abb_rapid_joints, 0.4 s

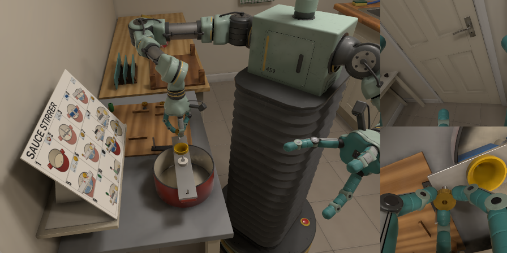R joints 91 53 -100 129 -126 99 -130, 382 -229 148, 0 0 -100, 100 -6 0, 22, tips 0 -18 147, 17 10 146, -17 10 146. L joints 19 49 7 139 64 -68 136, 518 287 394, 94 -34 -7, -33 -94 7, 142, tips 0 82 147, 71 -41 147, -71 -41 147. Torso joints 401. Base. Camera 926 350 788, -57 -54 -62, -67 74 -3
T_ROB_R: MoveAbsJ [91.3,52.8,-100.2,128.9,-125.6,99.0,-130.5], vmax, fine, tool0;
T_ROB_R: g_MoveTo 22.2;
T_ROB_R: Set_thumb [0.0,-17.7,146.5];
T_ROB_R: Set_index [17.4,9.9,146.2];
T_ROB_R: Set_middle [-16.8,9.9,146.2];
T_ROB_L: MoveAbsJ [19.4,48.7,6.6,139.0,63.8,-68.2,136.5], vmax, fine, tool0;
T_ROB_L: g_MoveTo 142.1;
T_ROB_L: Set_thumb [0.0,82.0,146.6];
T_ROB_L: Set_index [71.1,-41.1,146.5];
T_ROB_L: Set_middle [-71.1,-41.0,146.5];
Set_torso [401.0];
Set_base [0.0,0.0,0.0];

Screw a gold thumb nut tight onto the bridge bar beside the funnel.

T_ROB_R: MoveAbsJ [90.5,52.6,-100.6,128.5,-126.3,98.3,-130.2], vmax, fine, tool0;
T_ROB_R: g_MoveTo 7.6;
T_ROB_R: Set_thumb [0.0,-5.4,140.9];
T_ROB_R: Set_index [2.5,0.0,138.1];
T_ROB_R: Set_middle [-1.4,1.5,138.7];
Set_base [-0.1,0.0,0.0];
